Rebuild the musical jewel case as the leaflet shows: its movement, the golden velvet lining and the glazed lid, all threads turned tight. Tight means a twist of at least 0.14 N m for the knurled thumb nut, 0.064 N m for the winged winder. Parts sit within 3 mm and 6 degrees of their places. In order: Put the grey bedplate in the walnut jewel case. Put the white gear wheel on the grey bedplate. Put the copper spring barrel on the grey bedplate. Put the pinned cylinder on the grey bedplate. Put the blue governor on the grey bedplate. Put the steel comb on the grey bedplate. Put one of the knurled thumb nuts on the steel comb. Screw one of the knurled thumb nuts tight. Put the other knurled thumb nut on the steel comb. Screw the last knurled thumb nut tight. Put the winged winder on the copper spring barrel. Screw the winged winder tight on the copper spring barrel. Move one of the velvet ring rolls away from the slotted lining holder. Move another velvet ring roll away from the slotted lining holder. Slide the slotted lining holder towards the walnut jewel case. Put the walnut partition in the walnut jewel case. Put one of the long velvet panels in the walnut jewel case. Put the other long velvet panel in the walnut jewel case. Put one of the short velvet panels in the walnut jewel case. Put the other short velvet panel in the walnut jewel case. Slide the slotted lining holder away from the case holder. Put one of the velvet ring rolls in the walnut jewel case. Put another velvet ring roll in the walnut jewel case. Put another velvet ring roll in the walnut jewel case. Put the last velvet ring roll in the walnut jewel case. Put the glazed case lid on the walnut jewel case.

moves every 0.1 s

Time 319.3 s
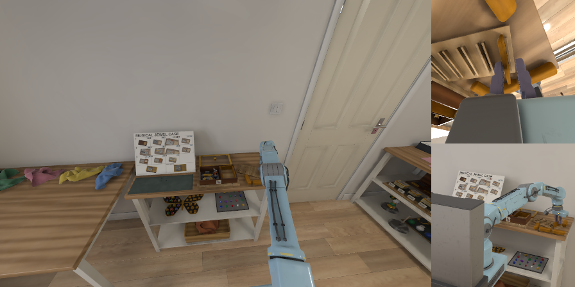C531 R585672448505599513594500465020e561604364

R500500500500500500480
hold
hold
hold
hold
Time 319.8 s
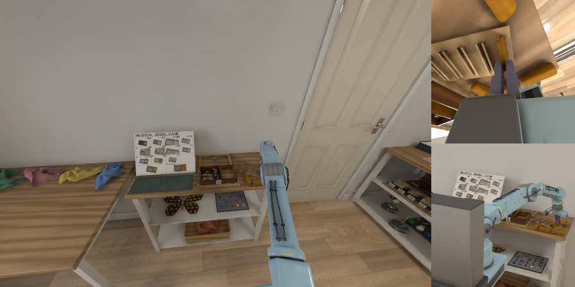C531 R585672448505599513594500465005e561604364

hold
hold
hold
R500487500
R498475499500498500500
R492468497499492499500
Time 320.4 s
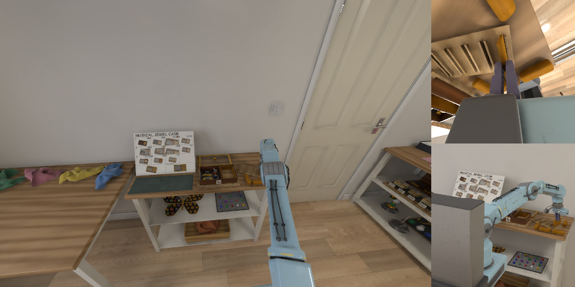C531 R585669448505599513594500466005e561601363

R483472494498486499500
R474481491498477499500
R467490488497470499500
R463496487497466500500
R462498486497464500500
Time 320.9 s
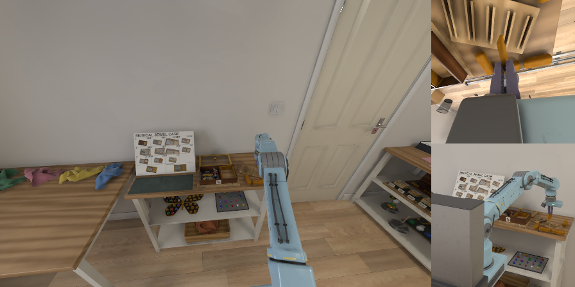C531 R572658443502599510600498505005e554586360

R461498485497463500500
R461498486498464500500
R462498486499464501500
R462498486499463502500
R462498486499463502500
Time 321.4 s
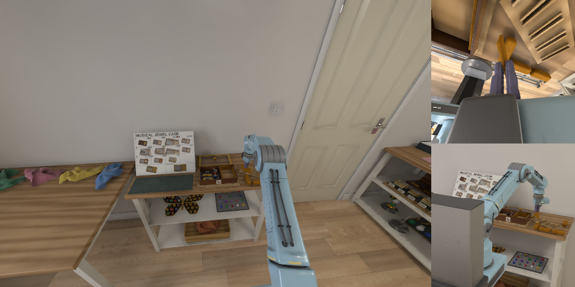C531 R551657436495600505574500567005e549577356

R463498487500464502500
R463498487501464502500
R464498487501464502500
R467499489501467503500
R472501491501472503500
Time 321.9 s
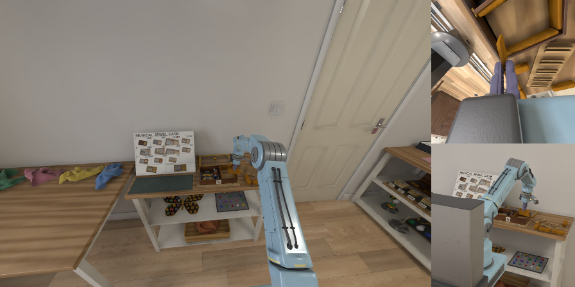C531 R530656428489599500510501600005e547572354

R481505494501481502500
R489507496501489501500
R495506498500495501500
hold
hold
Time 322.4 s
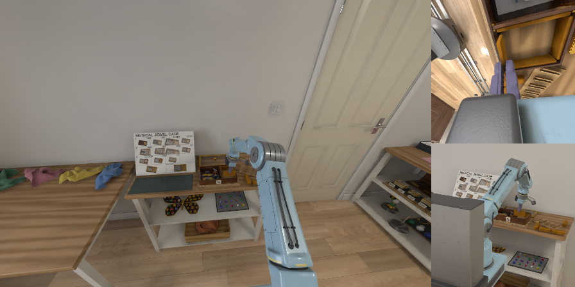C531 R524658426486599498489500599005e546573354

hold
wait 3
R500500499
R500502498498500500500
R500503497
R500505499
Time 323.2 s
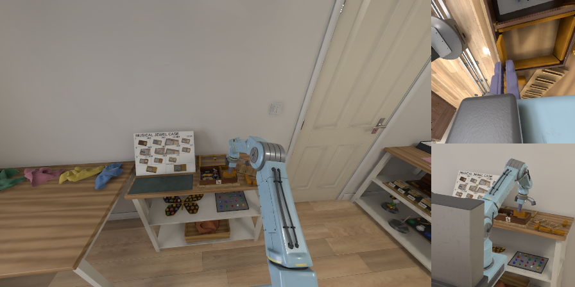C531 R524659425486599497490502599005e546573354

R500505500
R500506500
R500505500
R500505500
R500505500
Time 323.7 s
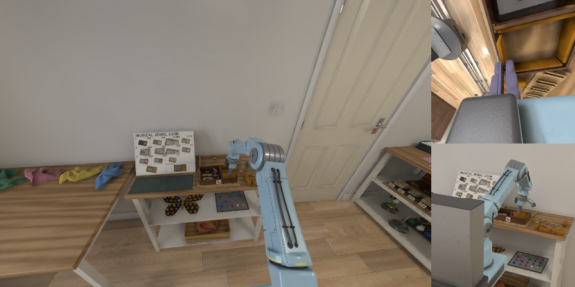C531 R524662425486599497490502599005e546575355

R500506500
R501505500
R500506500
R500505500
R500505500
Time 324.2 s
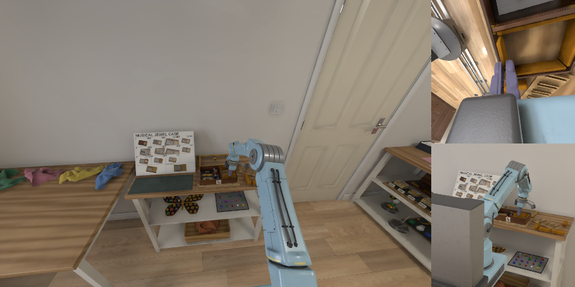C531 R524665425486599497489502599005e546576356

R500505500
R500506500
R500505499
R500504498
R501502497
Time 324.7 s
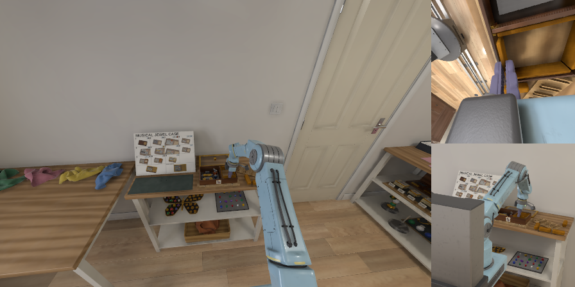C531 R524667425486599497490502599005e546577356

R501501496
R500501496
R500501498
R500502499
R500503499499500500500
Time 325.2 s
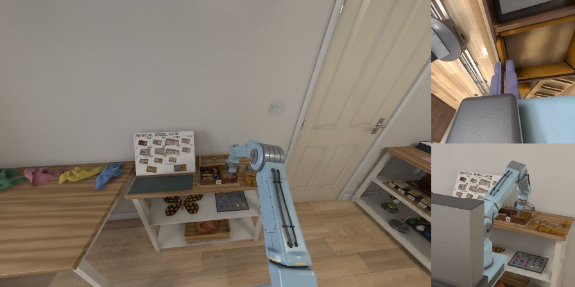C531 R524668423486599497490502599005e547576356

R500503499
hold
hold
R500501499500500500510
R500501499500500500506
hold
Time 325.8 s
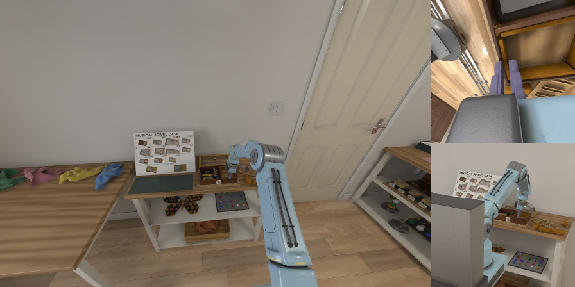C531 R524669423486599497490502599012e547577356

R500501500
hold
R500501499
hold
hold
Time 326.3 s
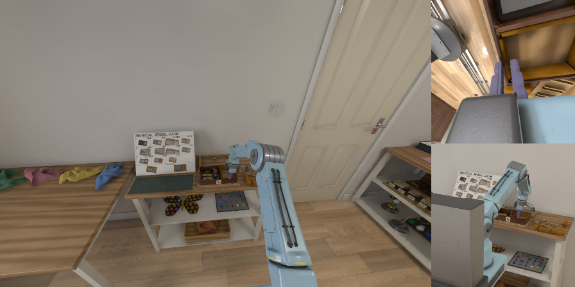C531 R524669423486599497490502599012e547576356

hold
hold
hold
hold
hold
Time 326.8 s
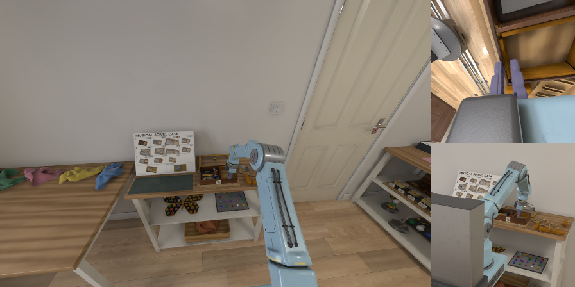C531 R524669423486599497490502599012e547576356

R501494500499503500512
R503488501499506500500
R505487505499513499500
R508493507498520498500
R511499510497528497500
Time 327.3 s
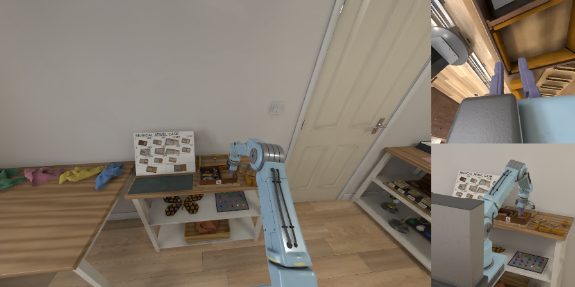C531 R526664424487599497509504600024e546575355

R514501511496533497500
R514502512496535497500
R514502513497536497500
R514502513498536497500
R515502513498536497500
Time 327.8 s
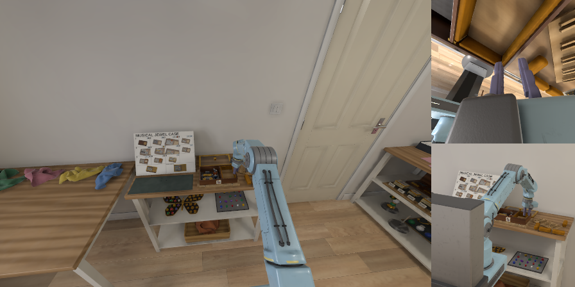C531 R533665430491600498562508578024e542580358

R515502513498536497500
R514503513498535497500
R515503513498535497500
R516502513498536497500
R516502513499535497500
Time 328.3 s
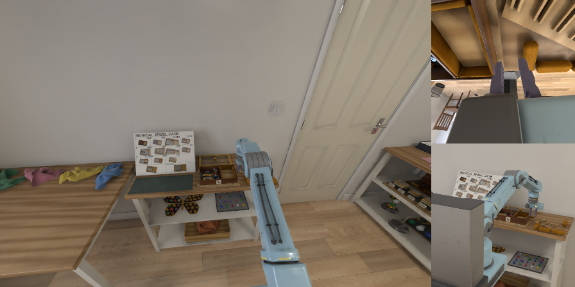C531 R542666438496600499599504514024e541589361

R514503513500533497500
R513506511500529498500
R510510508500523499500
R507514505500515499500
R504515503500507499500
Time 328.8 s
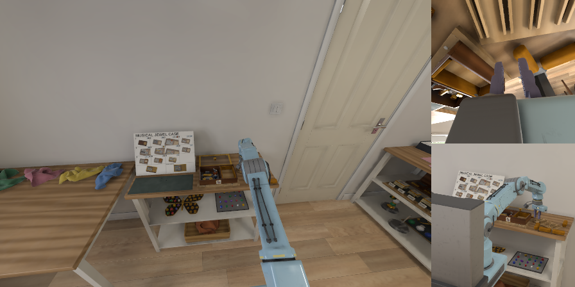C531 R548670443499600499594500467024e542600364

R502511501
hold
hold
hold
B500498500
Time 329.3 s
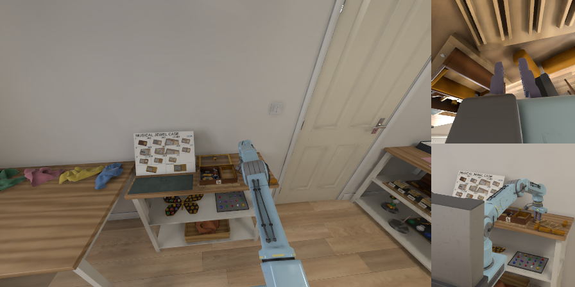C531 R549673444500600499594500466024e542602365

B500491500
B500478500
B500463499
B500452499
B500447499
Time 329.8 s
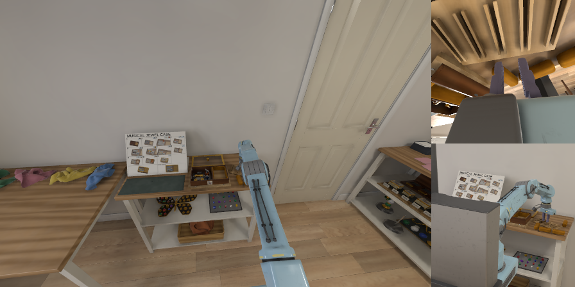C531 R549673444500600499594500466024e542602365

B500448500
B500455500
B500467500
B500483500
R498500500
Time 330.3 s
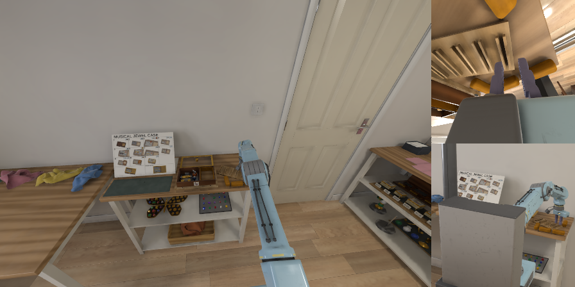C531 R548673444500600499594500466024e541602365

hold
hold
hold
hold
hold
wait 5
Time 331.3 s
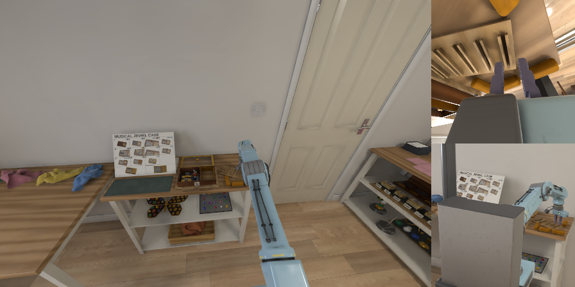C531 R549673444500600499594500466024e542602365

R498507502
R496514504
R497517503
R499514501501500500500
R502508499
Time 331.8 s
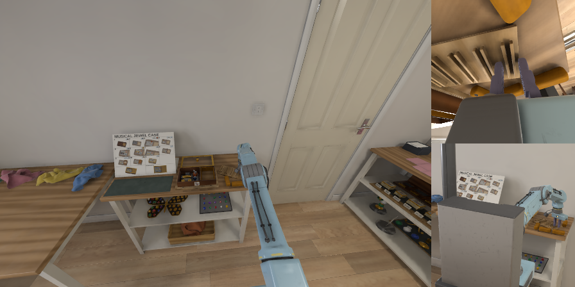C531 R548680445500600500594500466024e542607366

R503503498
hold
hold
hold
R501500500500500500490
hold
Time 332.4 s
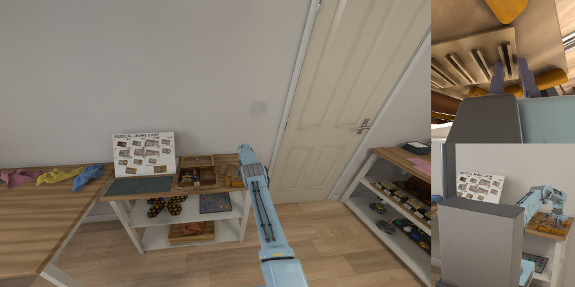C531 R548680444500600500594500466022e542606366

hold
R500500500500500500497
hold
R500500500500500500497
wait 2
R500500500500502500500
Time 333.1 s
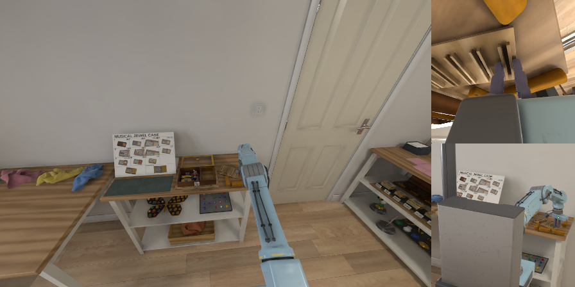C531 R549680444500600500594500465016e542606366

R500500501500505500500
R500500501500508500500
R500500501500511500500
R500500501500514500500
R499500502500516500500
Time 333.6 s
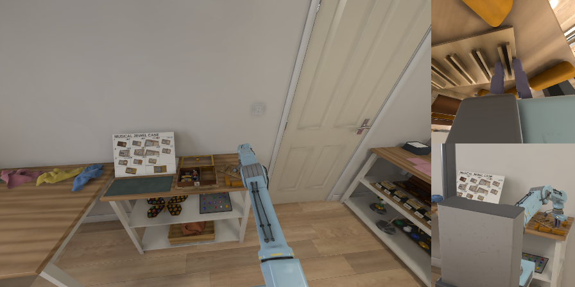C531 R549680445500600500585500448016e542607366

R498500503500517500500
R497500504500517501500
R496500504500516501500
R495500504501516500500
R493500505502516499500
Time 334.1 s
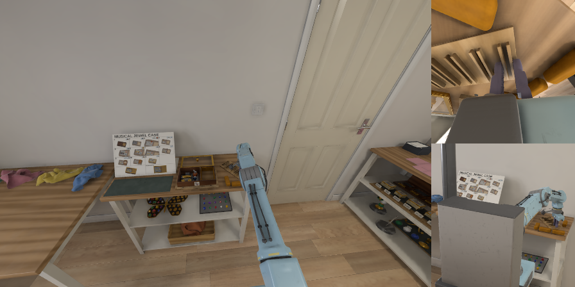C531 R547680446500600500568500426016e541612366

R493500506503516499500
R492500506503516499500
R491499507504517499506
R489499508505516499500
R489500507505515499500
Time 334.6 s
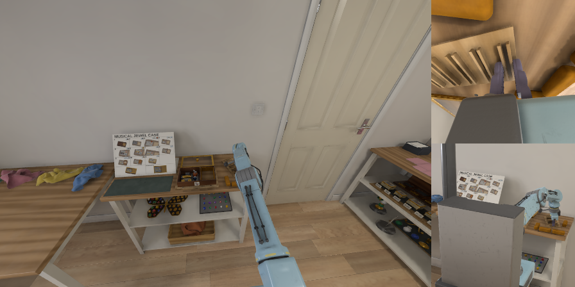C531 R541680450504600507540505408016e537614366

R488500508505515500500
R487500509506516502500
R486500509506515504500
R486499509506514505500
R488500509506511506500
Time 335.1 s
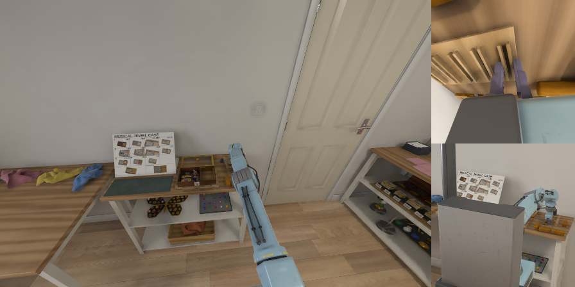C531 R535680454502599516512515402016e533615366

R491500509506507505500
R495500509505503503500
R498500508505501502500
R500500505
hold
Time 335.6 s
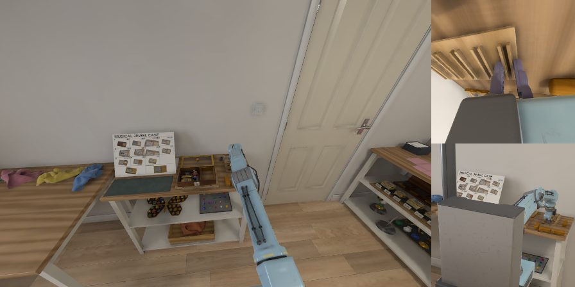C531 R533680458498597522507522403017e533614366

hold
hold
R500500501501500500510
R500500501501500500507
hold
hold
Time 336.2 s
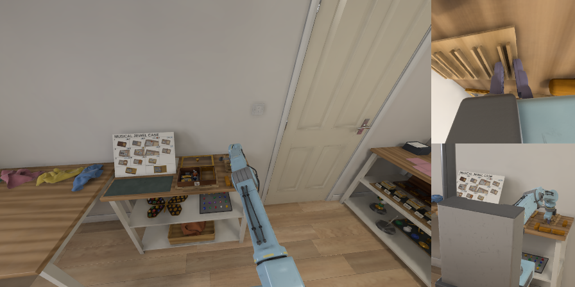C531 R533680458498597523507523403019e533614366

hold
R500501500500500500500
R500500501
R500500502
R500500502
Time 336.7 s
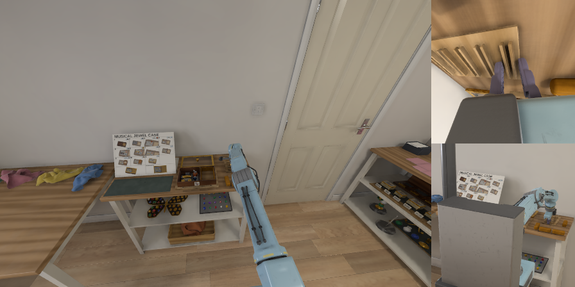C531 R533679458498597523507523403024e533615366

hold
hold
R501490502500502500511
R503481502501505501500
R509481503502511503500
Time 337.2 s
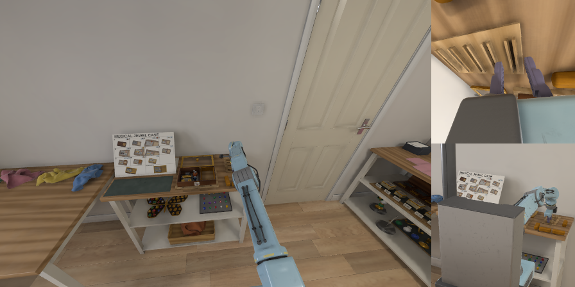C531 R534674459499597524501524403035e534614366

R513487504503517506500
R519494507505525508500
R523497507506530510500
R524499507505532512500
R525499508505533513500
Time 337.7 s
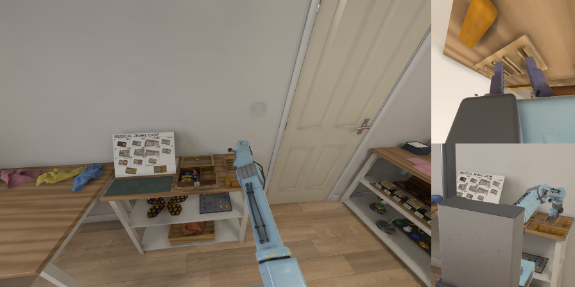C531 R545672463496594533449527418035e538608366

R524499508505532513500
R524500508506532514500
R525501507506532515500
R524500507505531516500
R522500506504528515500
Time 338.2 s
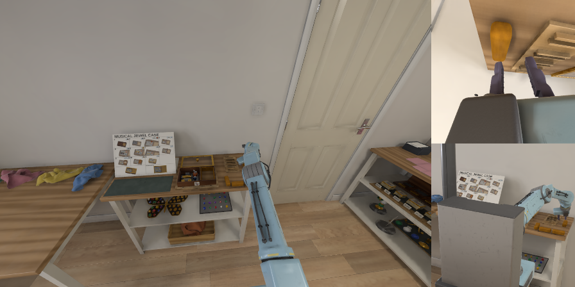C531 R558672467494589545407512464035e544607366

R518501506504524513500
R513502504503517510500
R508503502502511507500
R504502501
hold
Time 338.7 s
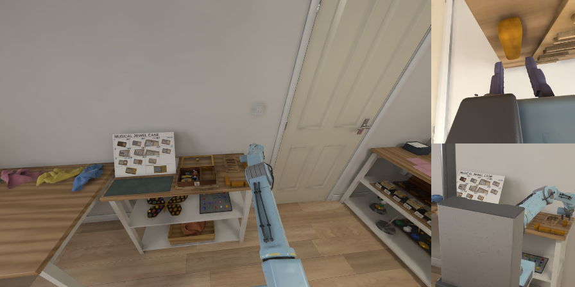C531 R563673468494587550401500487035e547607366

R500500500500500500500
hold
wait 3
R500508498
R500515496
R500518497
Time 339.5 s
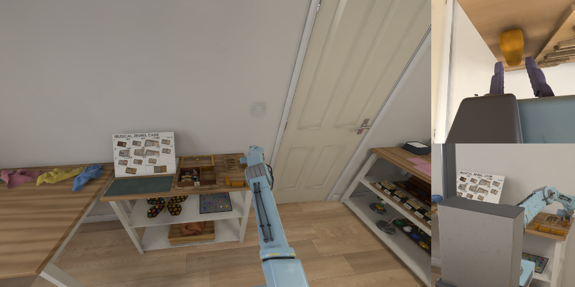C531 R563676467494587550401500487035e547608366

R500514499
R499508500
R497502500
hold
hold
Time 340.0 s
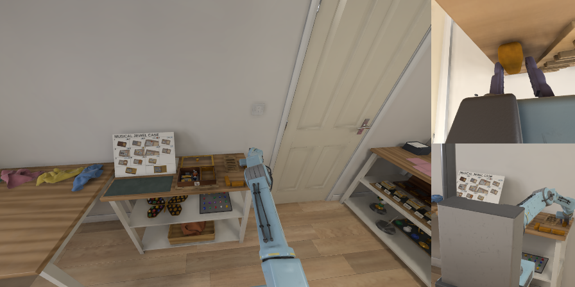C531 R562680467494587550401500487035e547610366

R500500500500499500483
hold
R500500500500500500500
hold
hold
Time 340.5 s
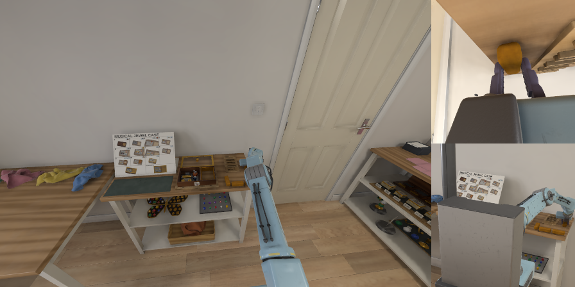C531 R562680467493587550401500487027e547610366

hold
R496490498499498499500
R489481495498494498500
R472478488496484497500
R457483481493475496500
